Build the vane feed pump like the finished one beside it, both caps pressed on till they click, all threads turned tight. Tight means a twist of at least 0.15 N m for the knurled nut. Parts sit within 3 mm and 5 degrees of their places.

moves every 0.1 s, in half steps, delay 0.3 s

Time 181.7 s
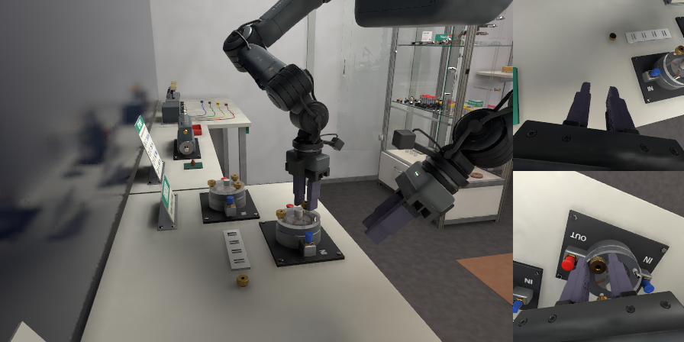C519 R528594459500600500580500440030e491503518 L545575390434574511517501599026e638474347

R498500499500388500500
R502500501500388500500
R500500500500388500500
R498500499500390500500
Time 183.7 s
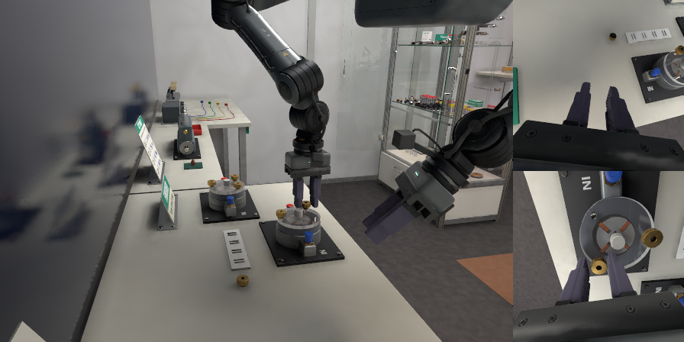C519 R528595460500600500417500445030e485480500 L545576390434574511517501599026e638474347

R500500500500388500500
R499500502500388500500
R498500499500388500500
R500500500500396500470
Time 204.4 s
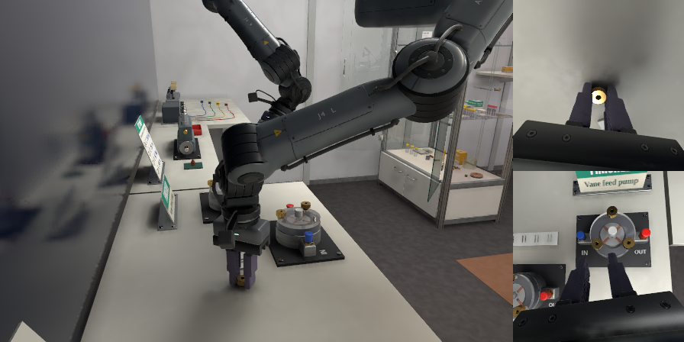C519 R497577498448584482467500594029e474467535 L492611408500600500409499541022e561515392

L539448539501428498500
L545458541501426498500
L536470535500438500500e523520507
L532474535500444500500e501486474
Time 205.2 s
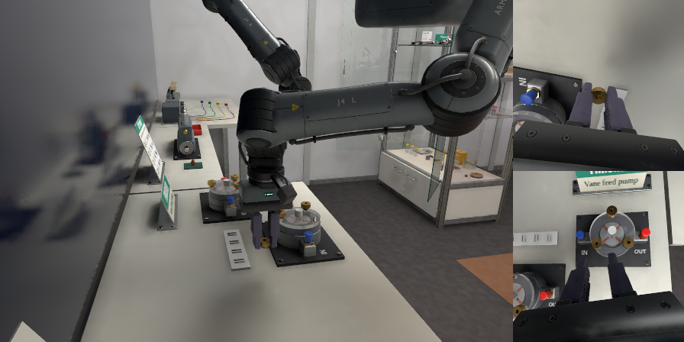C519 R497577498448584482467500594029e474467535 L506595421499600500408499461022e569517386

L560482555503418499500e485474480
L563484559503412499500e484478488
L566488561501408498500e482484500
L558494554501420498500e481488507
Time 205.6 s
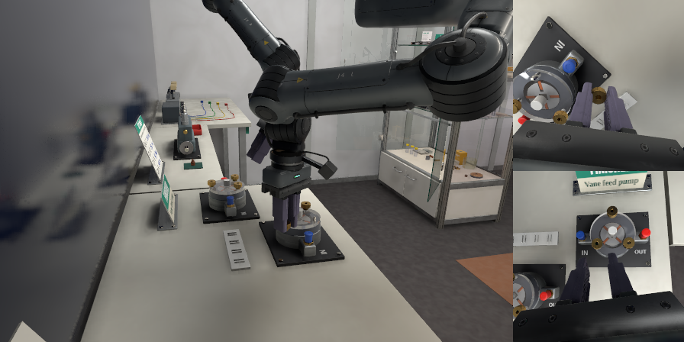C519 R497577498448584482467500594029e474467535 L519591433499600500446499416022e567511379

L543498540501446498500e484490506
L525500523501470498500e488492503
L508500511e493496501
L501500503e498498499
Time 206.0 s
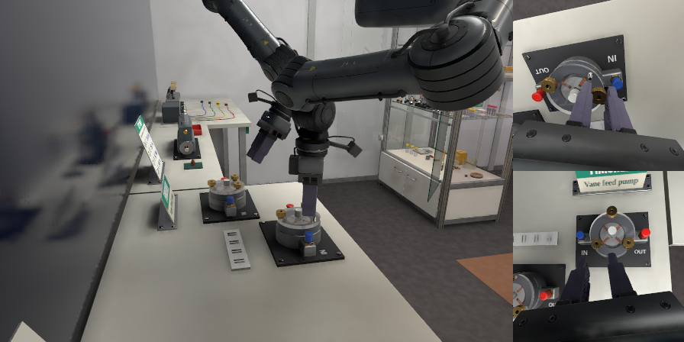C519 R497577498448584482467500594029e474467535 L530589442500600499491499400022e563508379

hold
hold
hold
L502502501500472500500e488486497
L502504501500444500500e474470494
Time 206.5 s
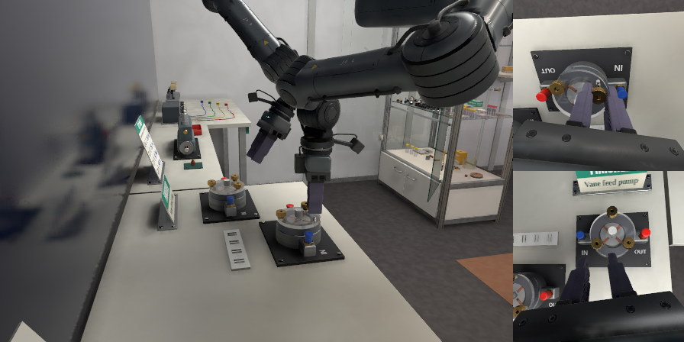C519 R497577498448584482467500594029e474467535 L531589444500600500496500400022e562507380

L502502501500438500500e469464496
L502504501501442498500
L502510501501464498500e498500504
L502518501500488500500e496498505
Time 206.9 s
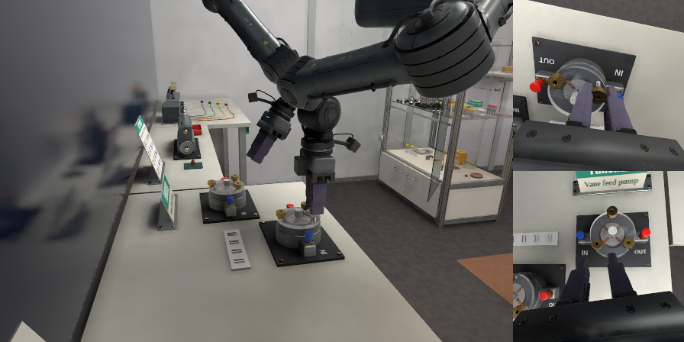C519 R497577498448584482467500594029e474467535 L532590444500600499533499406022e558502379

L499518502
L500516500500500500500
hold
hold
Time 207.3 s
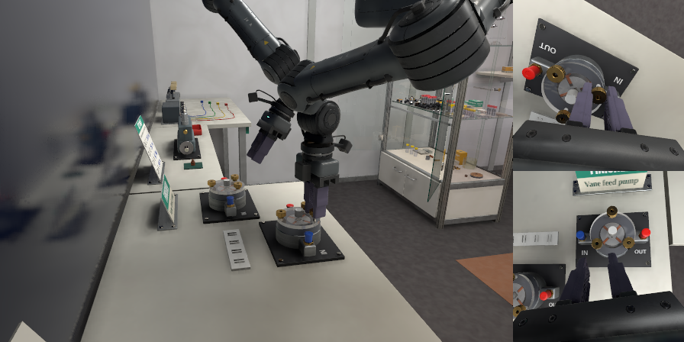C519 R497577498448584482467500594029e474467535 L532593444501600500544499410022e557502379

L499504502500548500500
L499504502500596500500
L499504502500612500500e474470503
L499504502500614500500
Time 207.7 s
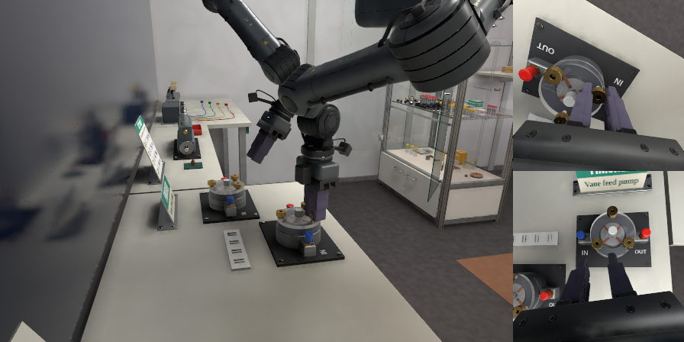C519 R497577498448584482467500594029e474467535 L532594444501600499530499405022e557501380

L499504502500614500500
L498504504500614500500e472468507
L498504504500614500500
L498504504500614500500
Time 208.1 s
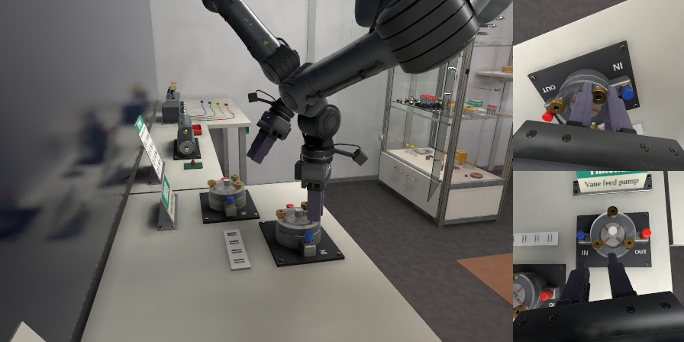C519 R497577498448584482467500594029e474467535 L532594444500600499440499420022e552495380

L500504504500616500500e472466511
L500504504502616501500
L500504504502614501500e474466517
L500504504500614500500
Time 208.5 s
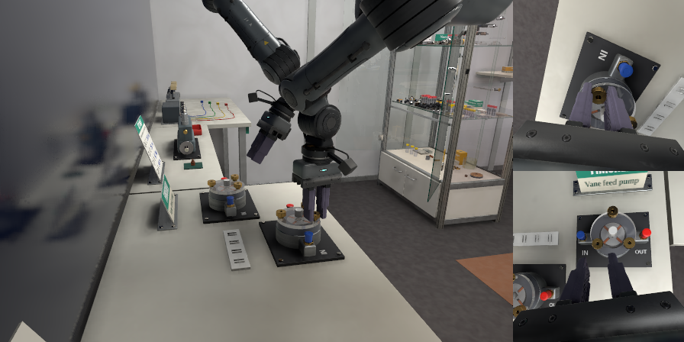C519 R497577498448584482467500594029e474467535 L532594443500600499400500494022e546487382

L502504505500614500500
L502504505502614501500e489484510
L502504505502614501500e502504501
L502504505502614501500e505510498
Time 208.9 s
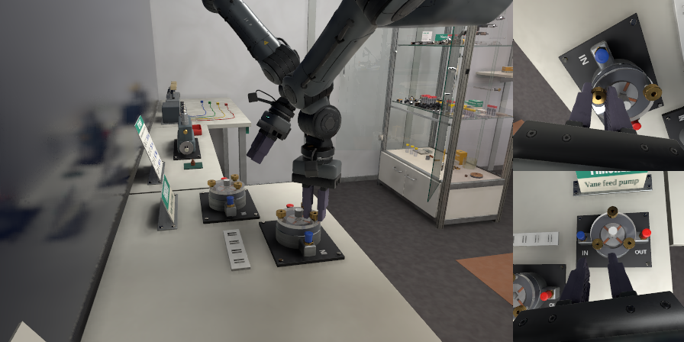C519 R497577498448584482467500594029e474467535 L531594444499600500423500564022e540480385

L503504504502614501500e502504501
L503504504502616501500e502504501
L503504504502616501500e503506499
L503504504500614500500e496496503
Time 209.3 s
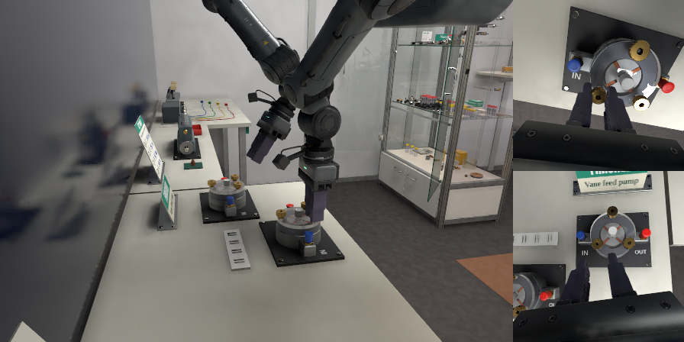C519 R497577498448584482467500594029e474467535 L531594444500600500509500600022e540479385

L504504502500614500500e498498504
L504504502500614500500e502504501
L504504502500614500500e499502502
L502504501500614500500e498502504
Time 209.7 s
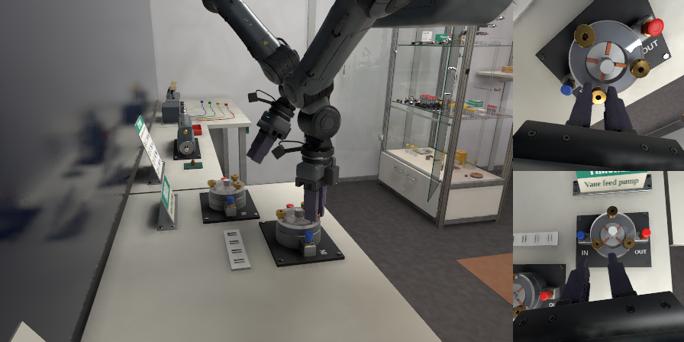C519 R497577498448584482467500594029e474467535 L531594444500600501581500558022e540479385

L502504501500614500500e502506501
L502504501500616500500e495496506
L502504501500616500500
L502504501500612500500
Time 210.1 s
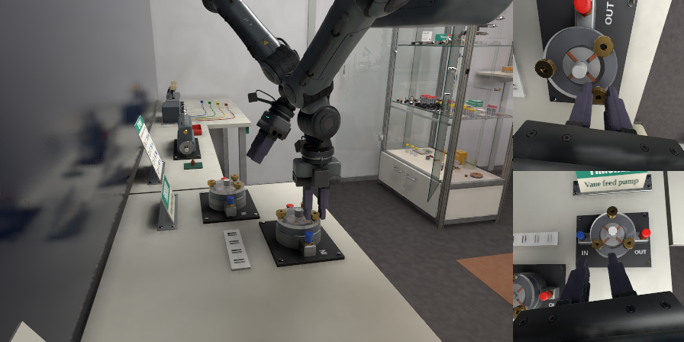C519 R497577498448584482467500594029e474467535 L532594444500600500599500487022e540479386

L500504500500592500500
L499504502500572500500
L500504504500564500500e464448565
L500502504498552499510e454426596
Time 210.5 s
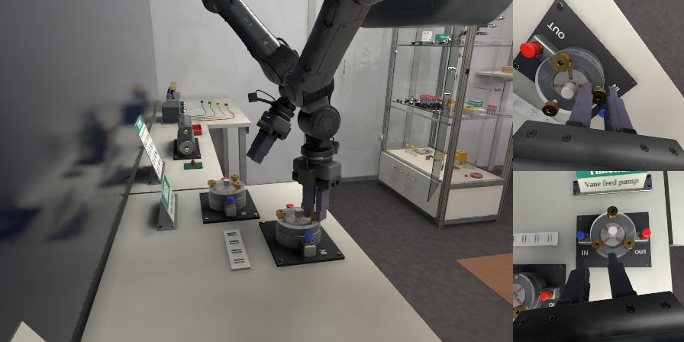C519 R497577498448584482467500594029e474468535 L532594444501600500560499420022e536473390

L500502504498526499508e473452567
hold
L500502500499502502500
hold
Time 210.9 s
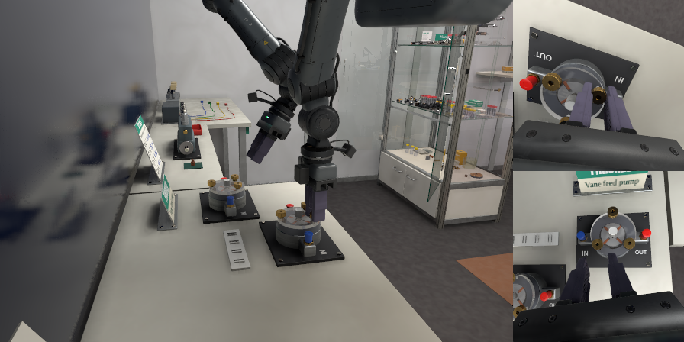C519 R497577498448584482467500594029e474468535 L532594445501600499529499404032e529462404

hold
hold
hold
hold
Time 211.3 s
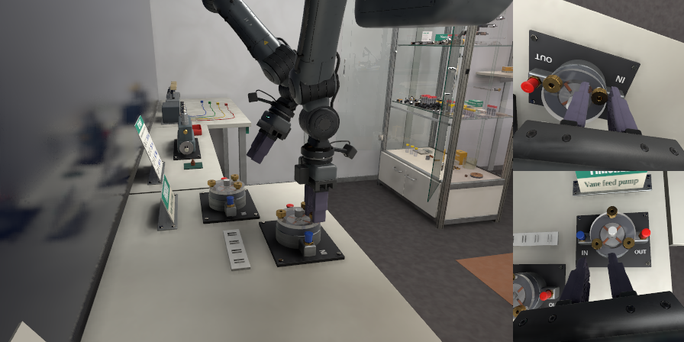C519 R497577498448584482467500594029e474467535 L532595444500600499528499404030e529462404

hold
L500502500501454498500
L500502500503406499500e529552430
L501500498500390500500e547576407
L502500496500388500500e554582419
L498502499500388500500
L498502499500388500500
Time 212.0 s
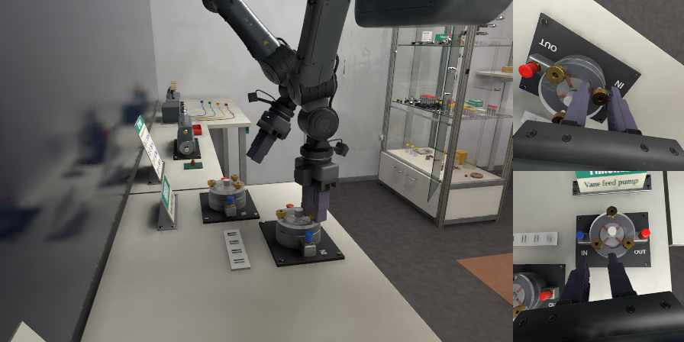C519 R497577498448584482467500594029e474467535 L532595444501600500568499426030e535471392

L499500502500390500500
L500500500500390500500
L500500500500388500500
L500500500500388500500
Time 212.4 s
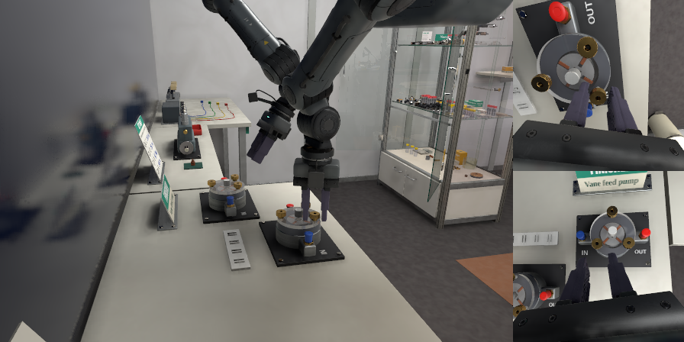C519 R497577498448584482467500594029e474467535 L532595444501600501599499514030e543483383

L500500500500388500500
L500500500500388500500
L500500500500390500500e517524497
L500500500500388500500
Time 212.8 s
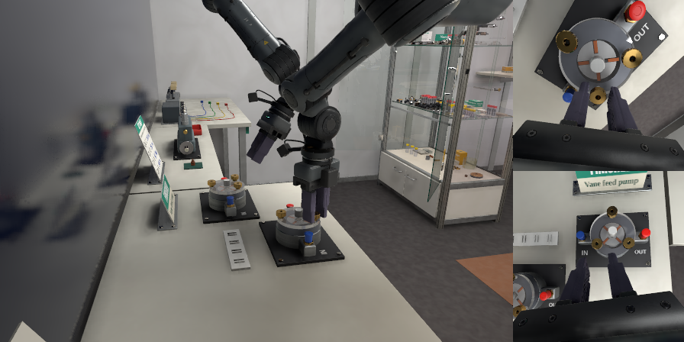C519 R497577498448584482467500594029e474467535 L532595444500600501563499577030e549491380

L499500502500388500500
L502502501500388500500
L500500500500388500500
L499500497500388500500e519524502
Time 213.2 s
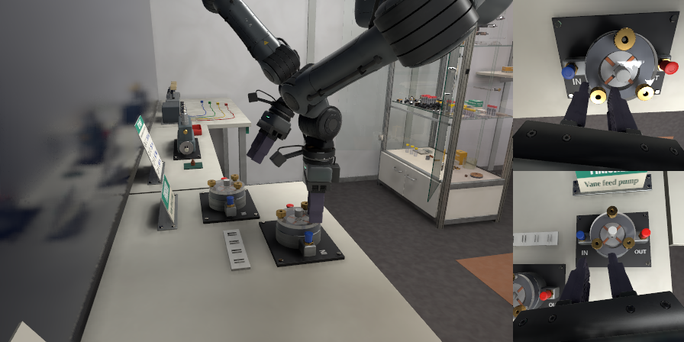C519 R497577498448584482467500594029e474468535 L532594444499600501483499599030e554497378

L500500500500390500500e505508504
L500500500500388500500e496498505
L500500500501388498500e494496504
L500500500501388498500e498500504
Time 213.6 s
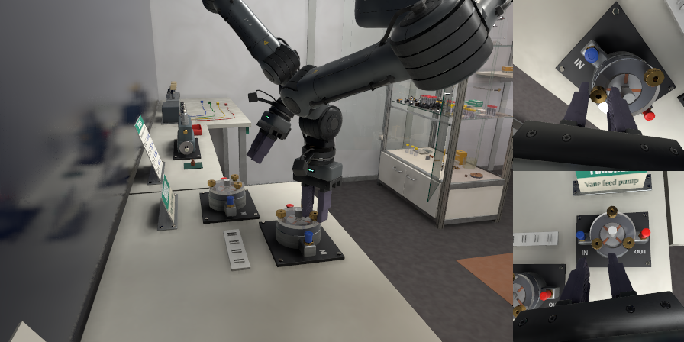C519 R497577498448584482467500594029e474467535 L532595444499600500414499552030e558502379

L500500500500388500500e495496502
L500500500500388500500e493494501
L500500500500388500500e495496502
L500500500500390500500e495494502
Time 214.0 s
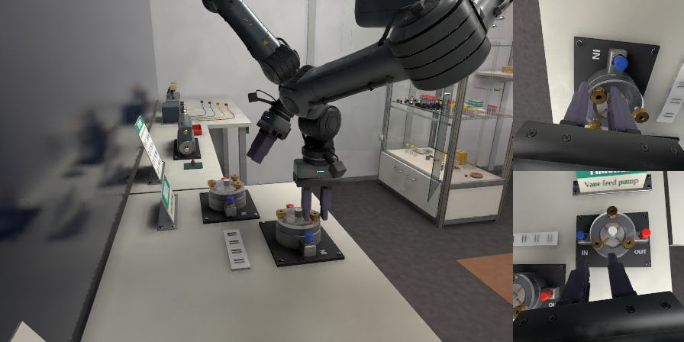C519 R497577498448584482467500594029e474467535 L532595444500600499405499469030e557501379

L500500500500388500500e500500500
L500498500500388500500
L503500499500388500500
L501500498500396500470e520522501
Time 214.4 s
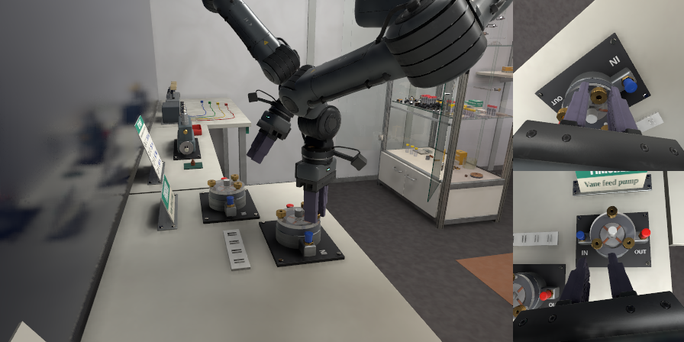C519 R497577498448584482467500594029e474467535 L532595444500600499460499408030e556501380

L500500500500436500500
L497500501500478500500
hold
hold
